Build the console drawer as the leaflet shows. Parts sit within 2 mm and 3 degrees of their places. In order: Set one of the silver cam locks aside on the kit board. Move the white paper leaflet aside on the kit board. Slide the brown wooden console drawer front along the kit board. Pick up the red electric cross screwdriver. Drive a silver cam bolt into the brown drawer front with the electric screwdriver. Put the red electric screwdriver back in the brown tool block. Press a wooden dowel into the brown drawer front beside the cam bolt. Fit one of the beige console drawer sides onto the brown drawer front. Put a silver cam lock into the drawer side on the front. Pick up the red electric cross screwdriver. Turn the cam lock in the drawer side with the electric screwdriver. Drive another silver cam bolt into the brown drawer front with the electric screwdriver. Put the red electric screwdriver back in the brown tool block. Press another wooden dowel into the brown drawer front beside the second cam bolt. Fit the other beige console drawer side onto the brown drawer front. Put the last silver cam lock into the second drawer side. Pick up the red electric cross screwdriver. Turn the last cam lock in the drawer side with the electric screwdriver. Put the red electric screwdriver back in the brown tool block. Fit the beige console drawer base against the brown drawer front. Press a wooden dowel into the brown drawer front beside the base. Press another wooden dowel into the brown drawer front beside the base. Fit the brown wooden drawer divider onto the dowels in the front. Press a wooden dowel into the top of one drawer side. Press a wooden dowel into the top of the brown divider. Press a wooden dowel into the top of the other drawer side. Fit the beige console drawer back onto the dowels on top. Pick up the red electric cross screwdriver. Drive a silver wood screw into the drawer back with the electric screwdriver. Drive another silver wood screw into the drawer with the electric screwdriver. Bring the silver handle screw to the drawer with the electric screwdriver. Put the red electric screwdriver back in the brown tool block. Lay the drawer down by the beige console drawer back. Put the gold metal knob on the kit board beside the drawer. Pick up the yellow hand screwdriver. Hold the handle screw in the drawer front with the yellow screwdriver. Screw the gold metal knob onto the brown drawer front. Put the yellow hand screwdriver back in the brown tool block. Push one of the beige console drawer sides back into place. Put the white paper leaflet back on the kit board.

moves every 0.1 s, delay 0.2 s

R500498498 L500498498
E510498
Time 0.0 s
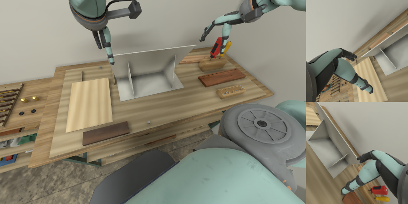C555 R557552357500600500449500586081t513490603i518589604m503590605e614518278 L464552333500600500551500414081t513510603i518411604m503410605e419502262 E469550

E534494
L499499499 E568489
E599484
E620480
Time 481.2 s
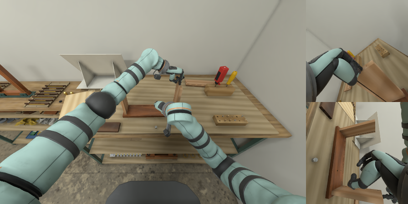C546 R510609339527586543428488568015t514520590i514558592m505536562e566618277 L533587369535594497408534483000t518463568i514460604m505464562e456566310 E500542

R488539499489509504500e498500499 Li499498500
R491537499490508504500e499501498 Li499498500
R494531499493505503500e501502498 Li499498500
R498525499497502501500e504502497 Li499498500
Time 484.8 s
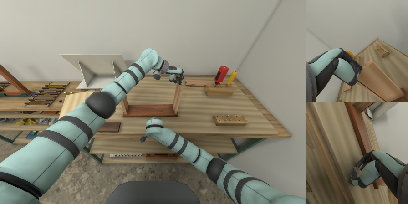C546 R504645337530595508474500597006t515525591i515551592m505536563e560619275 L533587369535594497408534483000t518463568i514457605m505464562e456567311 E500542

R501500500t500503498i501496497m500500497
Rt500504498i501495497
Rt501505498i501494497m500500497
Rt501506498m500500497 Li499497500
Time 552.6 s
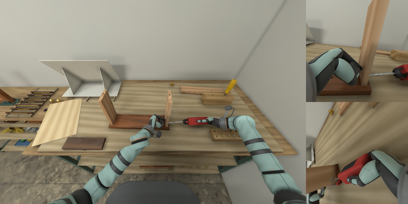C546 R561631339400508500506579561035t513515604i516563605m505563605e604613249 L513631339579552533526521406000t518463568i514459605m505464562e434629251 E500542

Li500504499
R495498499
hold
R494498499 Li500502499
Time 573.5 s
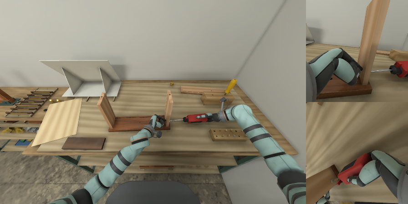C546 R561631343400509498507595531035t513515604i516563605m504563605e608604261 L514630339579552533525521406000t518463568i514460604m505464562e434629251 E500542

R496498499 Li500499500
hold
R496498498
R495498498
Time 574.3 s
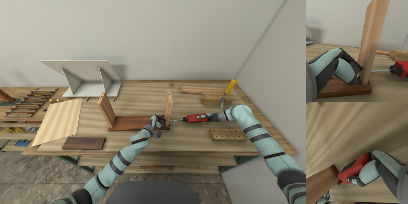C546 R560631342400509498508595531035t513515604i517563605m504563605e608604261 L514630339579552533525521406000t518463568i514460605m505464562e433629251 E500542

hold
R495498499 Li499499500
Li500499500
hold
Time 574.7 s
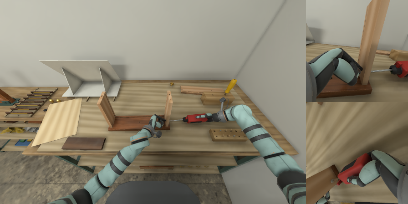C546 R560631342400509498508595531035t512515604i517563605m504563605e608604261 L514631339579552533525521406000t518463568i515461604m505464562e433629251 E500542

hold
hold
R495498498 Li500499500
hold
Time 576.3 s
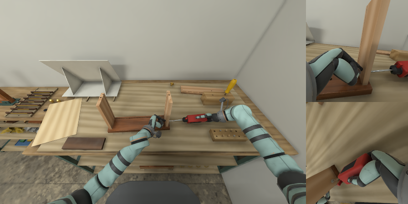C546 R560631342400509498508595531035t511516604i517563605m504564605e608605261 L513631339579552533525521406000t518463568i515462604m505464562e433629251 E500542

Li499496501
hold
hold
Li499496501
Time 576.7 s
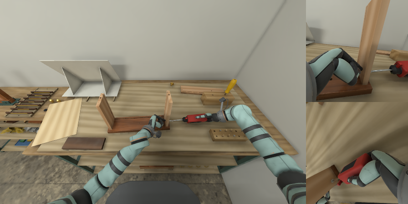C546 R560631343400509498508595531035t512516604i517563605m504564605e608605261 L513631339579552533525521406000t518463568i515460604m505464562e433629251 E500542

Li499495501
R497498498 L501495499
R503498499 L496486499
R510496499 L489476499500501500500e485495512
R514490499 L479472499499502504500i499498501e474492519
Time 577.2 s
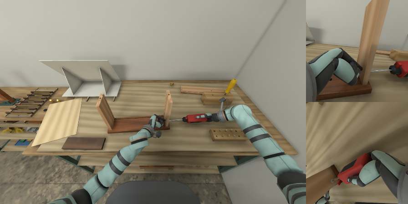C546 R560631342400509498508595531035t513515604i517563605m504564605e608605261 L513629339579552533525521405000t518463568i514459605m505464562e433629251 E500542

R513483500 L474473499499504509500i500499500e470489522
R512472502501499498500 L474481499499506513500i500501500e470486524
R513463504503497496500 L476488500498506515500e471483525
R514466509505495493500 L477492500497507516500
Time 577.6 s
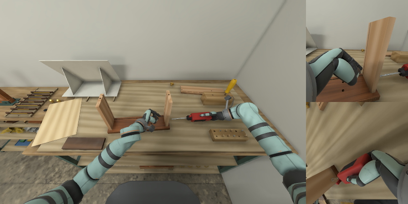C546 R567624343401510497509595531035t515515604i517563605m504563605e612600261 L503619339574562527517522404000t518463568i514459605m505464562e420624260 E500542

R513474514508492490500 L477493500497507516500
R511479516509491488500 L477493500498507516500
R509481516509491487500 L477493500498508516500
R509482515509491488500 L477493500498507516500
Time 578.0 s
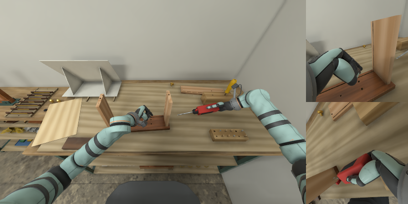C546 R572614348403522490516590541035t515515604i516563605m504563605e615593266 L494617339561577519504521402000t518463568i514460605m505464562e412618268 E500542

R509482515509491488500 L477493500497507516500
R509482514509491487500 L478493500497507516500
R509482514510491487500 L478493500498507516500
R508482515510491488500 L478494499498507516500
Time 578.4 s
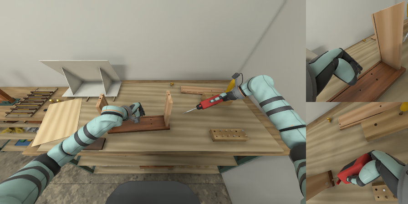C546 R577608355411542481526579555035t515515604i516563605m504563605e614585275 L484615339542590510489516402000t518463568i514460605m505464562e403608275 E500542

R508481515509491488500 L478494499497507516500
R508481515509491488500 L478494500497507516500
R508482514509491488500 L479494500498507516500
R509483514509491487500t504545479 L482495499498506514500
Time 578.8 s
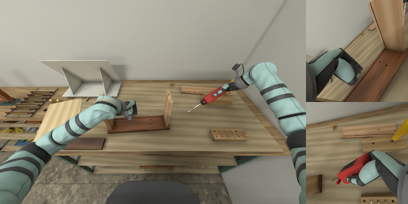C546 R582601362424561476530565570035t515515604i516563605m504563605e612579282 L474613339519598504475508404000t518463568i514460605m505464562e397598281 E500542

R509482514510492487500 L485496499498505511500
R508482514510491488500 L491497499499503506500
R508482513509491488500e489493513
R508482513509491487500e489493512
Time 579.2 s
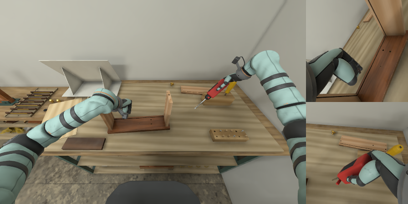C546 R587595368441577477531548582035t514515604i516563605m504563605e609574287 L466612339501600500466500406000t518463568i514460605m505464562e393590285 E500542

R508482514510491487500e492491510
R508482514510491488500
R509483513509491488500
R508483513509491487500
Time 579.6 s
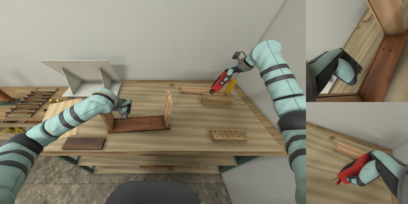C546 R592589375460590481526531592035t514515604i516563605m504563605e605570292 L466612339500600500466500406000t518463568i514460605m505464562e393589285 E500542

R508483513510491487500
R508483513510491488500
R508484513510491488500
R508487513510491487500
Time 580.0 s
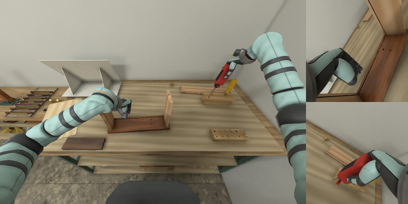C546 R597582382480597490517513598035t514515604i516563605m504563605e603566295 L466612339500600500466500406000t518463568i514460605m505464562e393589285 E500542

R507494511508492489500
R503505506505496494500
R500512501503499497500
R500508499
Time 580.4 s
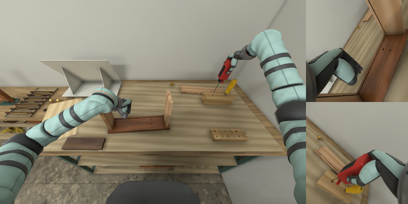C546 R601580388497600501506499600035t514515604i516563605m504563605e602564297 L466612339500600500466500406000t518463568i514460605m505464562e393589285 E500542

R500501498500500500500
hold
Rt503545479
hold
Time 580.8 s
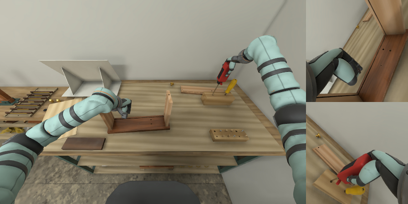C546 R601584389498600502505498600035t514515604i516563605m504563605e602566296 L466612339500600500466500406000t518463568i514460605m505464562e393589285 E500542

hold
hold
L500499498
hold
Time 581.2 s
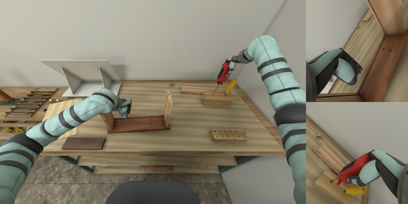C546 R601583389498600502505498600035t513515604i516563605m504563605e602566296 L466612339500600500466500406000t518463568i514460605m505464562e393589285 E500542

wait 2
R499501497
R499505496
R499507497 L500498499
R499507498
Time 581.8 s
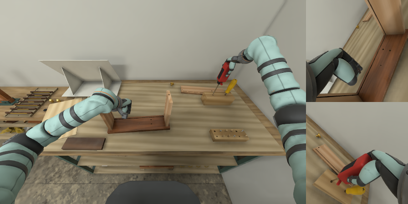C546 R601584389498600502505498600035t513515604i516563605m504563605e602567295 L466612338500600500466500406000t518463568i514460605m505464562e393590285 E500542

R499504498
hold
hold
hold
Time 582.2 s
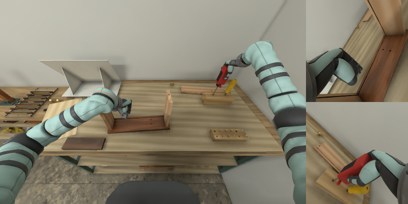C546 R601588388498600502505498600035t513515604i516563605m504563605e603569294 L466612339500600500466500406000t518463568i514460605m505464562e393590285 E500542

hold
R499506499
R499516499
R499520498
R499520498
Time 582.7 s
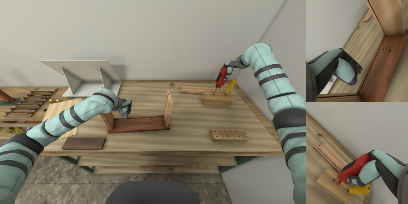C546 R601592388498600502505498600035t513515604i516563605m504563605e603571294 L466612339500600500466500406000t518463568i514460605m505464562e393590285 E500542

R499516498
R499512498
R498505498
hold
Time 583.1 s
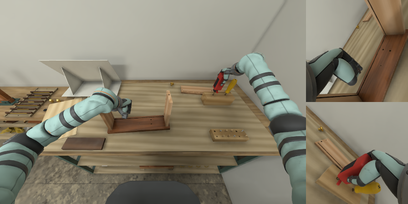C546 R601600388498600502505498600035t513515604i516563605m504563605e603574293 L466612339500600500466500406000t518463568i514460605m505464562e393589285 E500542

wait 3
R499497498t504536487i500475492m500486496
Rt501513498i500491499m500495499
Rt500499500i500501500m500501500
Rt500499500i500501500
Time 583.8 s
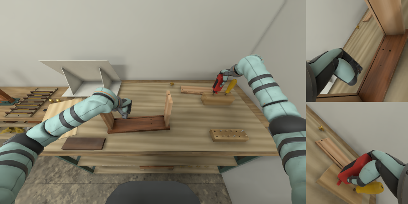C546 R601601388498600502505498600035t513515604i516563605m504563605e603576292 L466612339500600500466500406000t518463568i514460605m505464562e393589285 E500542

Rt500499500i500501500m500502500
Rt500499500i500501500m500502500
Rt500495499i500505500m500505500
Rt500490499i501512499m500510499
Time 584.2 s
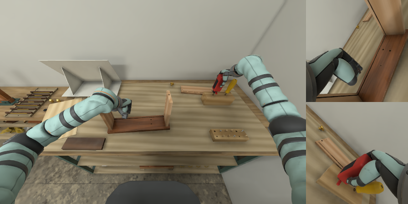C546 R601601388498600502505498600041t512512604i516565605m504566606e603576292 L466612339500600500466500406000t518463568i514460605m505464562e393590285 E500542

Rt500489500i501514500m500512500
R500499499t500493501i501508500m500508500
Ri501501500m500502500
Ri500497500
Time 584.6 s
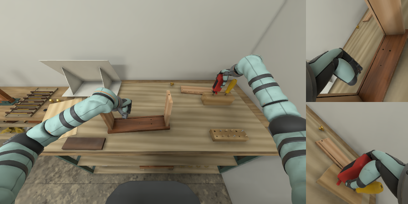C546 R601601388498600502505498600058t512504604i517576605m504575605e603575293 L466612339500600500466500406000t518463568i514460605m505464562e394590286 E500542

Rt500501500i500498500
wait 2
R499487498 L492487500498496496500
R499475498 L484475502496491492500
R499465498 L479468503495489490500
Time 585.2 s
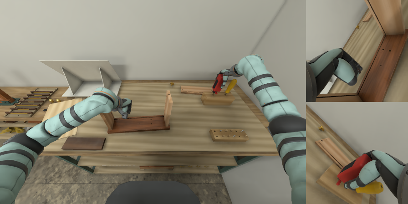C546 R601601388498600502505498600062t512502605i518577605m504577605e603575293 L466612339500600500466500406000t518463568i514460605m505464562e394590286 E500542

R499459499 L478466503495488489500
R499458499 L477467503494487489500
R499461499 L477470503494487489500
R499468499 L478474504494487488500
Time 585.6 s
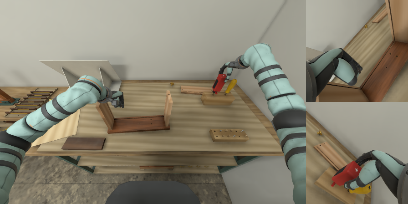C546 R601588388498600502505498600062t512502605i518577605m504577605e603569295 L459599340515599494481497402000t518463568i514460605m505464562e387582284 E500542

R499477498 L478477504494487488500
R499487498 L477481503495487489500
L477484503495487489500
R500498499 L478487502494487489500e491497488
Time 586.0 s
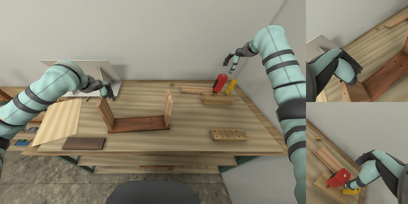C546 R601574388498600502505498600062t512502605i518577605m504577605e602561297 L448587342536593490502488401000t518463568i514460605m505464562e379573278 E500542

L478488502494487489500
L478491503495487489500
L478493503495487488500
L478494502494488488500
